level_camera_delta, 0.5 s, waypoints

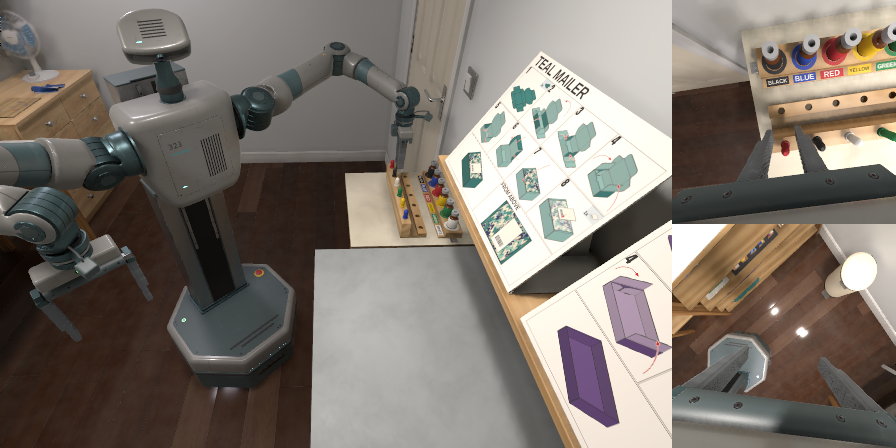R -456 620 430, 0 100 0, -73 0 -68, 128. L 249 767 1232, 1 100 0, 3 0 -100, 39. Base. Camera 856, 0 66 75, 100 0 0

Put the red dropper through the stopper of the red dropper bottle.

R501500500500500500500 L472502500500500501500 B500500500
